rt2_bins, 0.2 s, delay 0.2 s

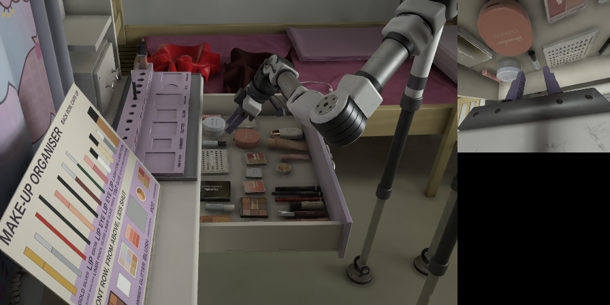R 637 -235 75, 55 -14 -82, 26 97 1, 37. Base. Camera 884 899 804, -17 -80 -58, -98 20 2

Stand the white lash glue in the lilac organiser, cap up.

0 129 127 126 128 128 128 168 128 128 128
